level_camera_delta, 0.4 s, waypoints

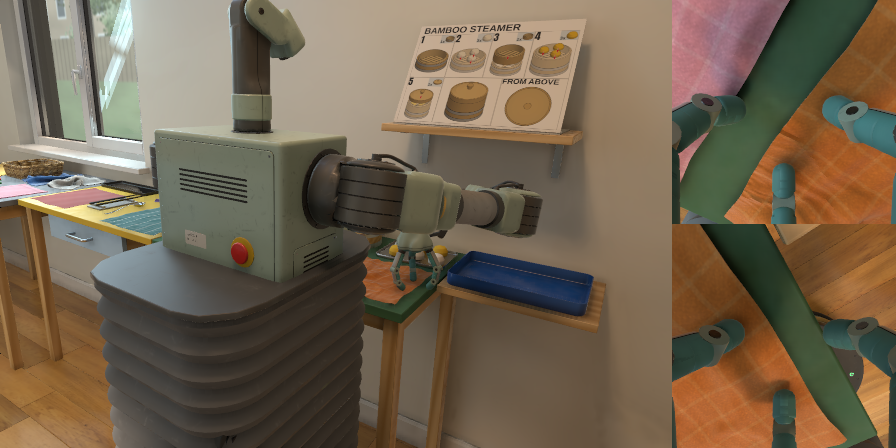R 216 464 1087, 8 100 -5, -5 -5 -100, 61, tips 0 -38 146, 33 19 146, -34 20 146. L 11 464 1220, -9 99 6, 88 5 47, 59, tips 0 38 146, 32 -19 147, -33 -19 146. Base. Camera 484, 1 28 96, 100 -3 0

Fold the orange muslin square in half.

R500506500500500500501t500499500i500500500m500500500 L499507501500500499501t500500500i500500500m500500500 B500500500
